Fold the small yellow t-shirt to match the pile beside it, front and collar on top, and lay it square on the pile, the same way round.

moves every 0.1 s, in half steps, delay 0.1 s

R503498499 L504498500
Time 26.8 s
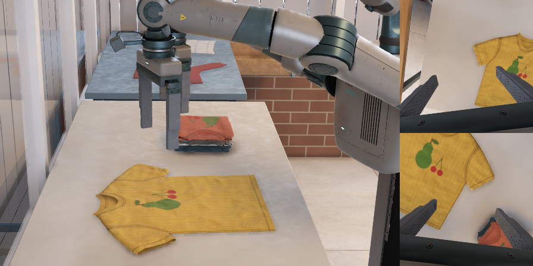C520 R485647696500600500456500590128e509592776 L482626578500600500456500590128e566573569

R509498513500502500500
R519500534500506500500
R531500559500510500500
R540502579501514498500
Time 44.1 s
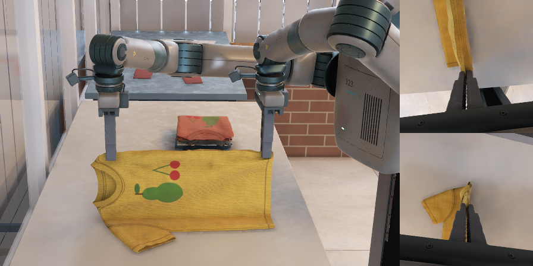C520 R450659626500600500491500600004e492612697 L545659635500600500491500600004e578562562

Le474560470
Le470574466
Le469582467
Le468586469
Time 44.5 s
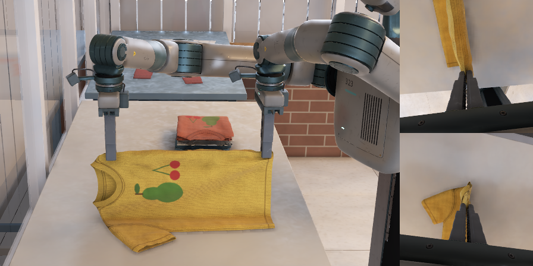C520 R450659626500600500491500600004e492612697 L545659635500600500491500600004e575569559

Le468588474
R503498504 L503502504e468582483
R503504508 L503506508497500501500e472558498
R501510516497500501500 L502512514
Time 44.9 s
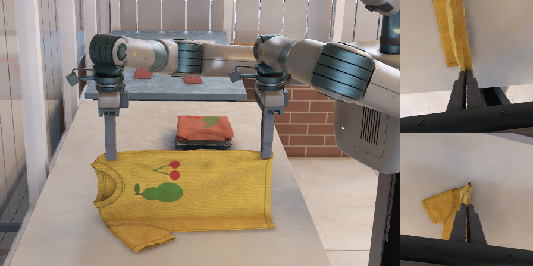C520 R450659626500600500491500600004e492612697 L545659635500600500491500600004e570582554

R500514522496500500500 L501516521496500500500
R499518526494500499500 L499518524494500499500
R500520527494500499500 L498522528494500499500
R500524529494500499500 L499524530494500499500
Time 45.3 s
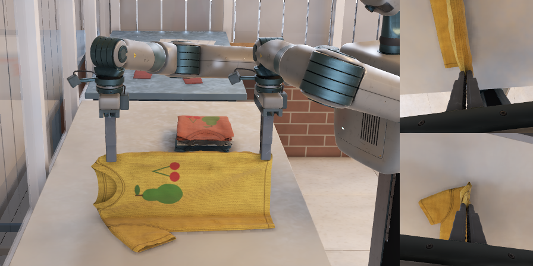C520 R449662630500600497491503600004e491615704 L544662638500600497491503600004e565586559

R501526531494500499500 L500526533494500499500
R500526533492500498500 L500526533494500499500
R501528536492500498500 L501528536491500500500
R500530538492500498500 L498530537491500500500
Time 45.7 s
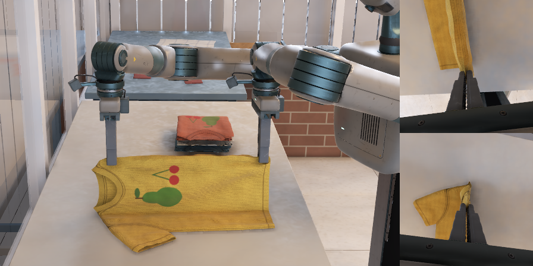C520 R449667635501600493491507599004e489619712 L544667644501600493491507599004e560587567

R499530539491500500500 L499532539491500500500
R499532539491500500500 L499532539491500500500
R499532539489500499500 L499532539491500500500
R499532539489500499500 L499532539491500500500
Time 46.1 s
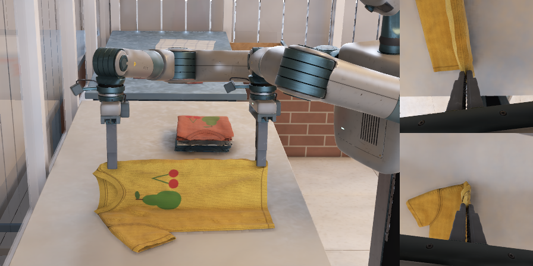C520 R448672641501599488491512599004e489624722 L543672650501599487491513599004e555588577

R500534542490500497500 L499534539491500500500
R500534542489500499500 L498534541491500500500
R500534542491500500500 L500536542492500498500
R498534541491500500500 L500534542492500498500
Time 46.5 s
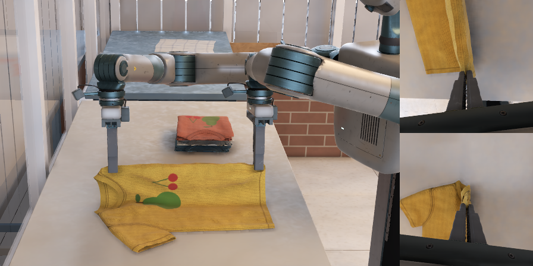C520 R448677647501599483491517598004e489628729 L542677656501599483491517598004e551590584

R498534541492500498500 L500534542491500500500
R498532541490500497500 L498534541491500500500
R498532541489500499500 L499534539491500500500
R498532541489500499500 L499532539491500500500
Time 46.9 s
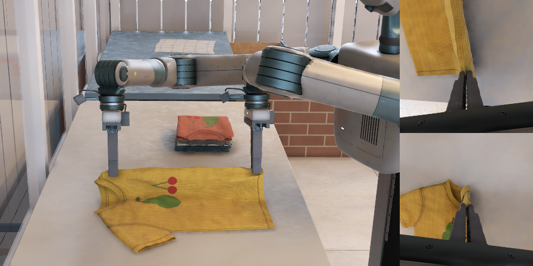C520 R447683654502598478491522597004e490633738 L542683663502598478491522597004e548593595

R500532538491500500500 L500532538491500500500
R500530538491500500500 L500530538491500500500
R499528535491500500500 L500530538491500500500
R499528535492500498500 L499530535
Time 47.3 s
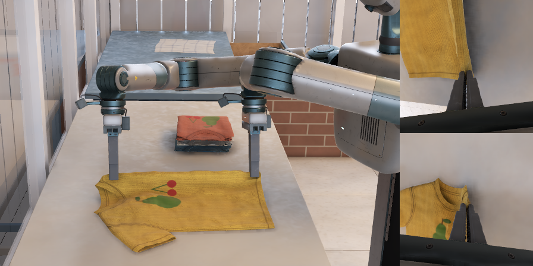C520 R447689661502596473491527596004e492637747 L541689669503596473491527596003e545597606

R500526533492500498500 L500528533494500499500
R501526531494500499500 L499524530494500499500
R500522529494500499500 L500522527494500499500e492542540
R500520527494500499500 L500520527494500499500e488570525
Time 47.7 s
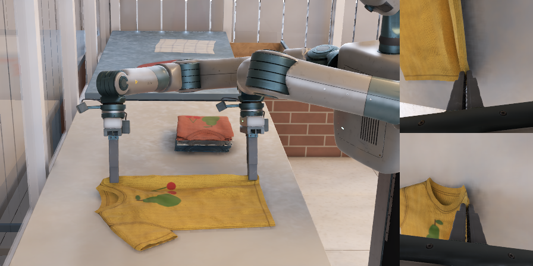C520 R446694667503595469491531594004e495641755 L541694675503595469491532594003e544601616

R500518522 L501520525496502500500e484620510
R499514520496502500500e505510513 L500516518496500500500e487642505
Re506506512 L501512512e492614503
R502502505497500501500 Le496564503
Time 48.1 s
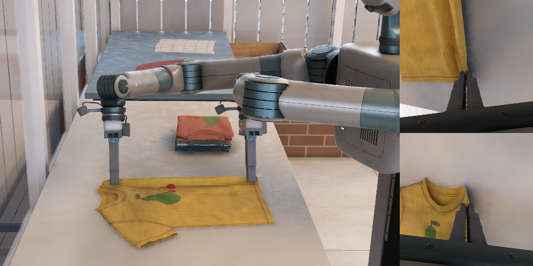C520 R446697670503594467492534594004e496642758 L541696679504594467492533594004e542615617

hold
hold
hold
hold
hold
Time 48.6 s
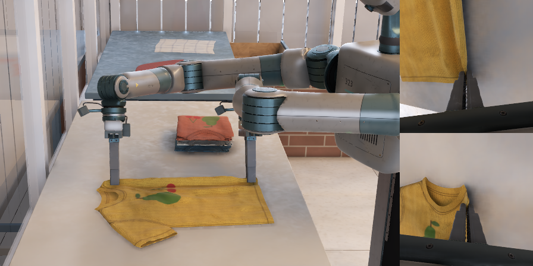C520 R446697670503594466491534594004e497642759 L540697679504594466491534594004e542623618

hold
R503496504506500501512 L504496502505500503512
R502494505513500502526 L502496505512500503526
R502492510519500502500 L501494512519500502500
R502488514523500502512 L501492516521500501512
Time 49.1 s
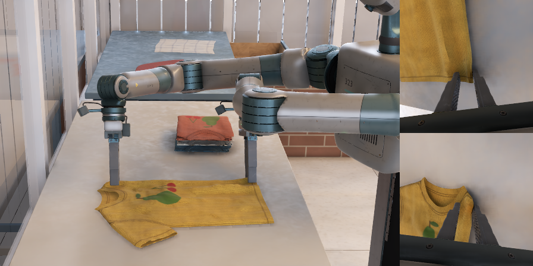C520 R446697671503595468491532594030e497642758 L540697679503595468491532594030e542623616

R501486521523500502500 L501488521523500502500
R499482524523500502508 L501484525523500502508
R500476527525500503500 L499476524525500503500
R501468525525500503500 L500468522525500503500
